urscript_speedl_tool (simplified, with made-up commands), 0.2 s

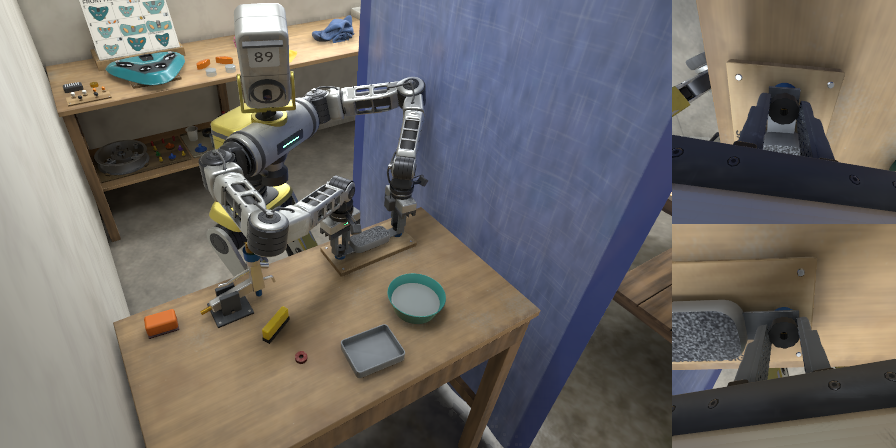R 17 932 1014, 0 100 0, -75 0 -66, 29. L 194 931 1115, 0 100 0, 37 0 -93, 29. Base. Camera 1801, 0 64 77, 100 -1 0

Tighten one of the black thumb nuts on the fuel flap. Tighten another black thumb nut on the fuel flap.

right: speedl(in_tool([0.000, 0.002, 0.001, 0.00, 0.00, 2.04]), a=5)
right: rq_move(253)
left: speedl(in_tool([0.000, 0.003, 0.002, 0.03, -0.01, 2.05]), a=5)
left: rq_move(254)
set_base([0.000, 0.000, 0.00])
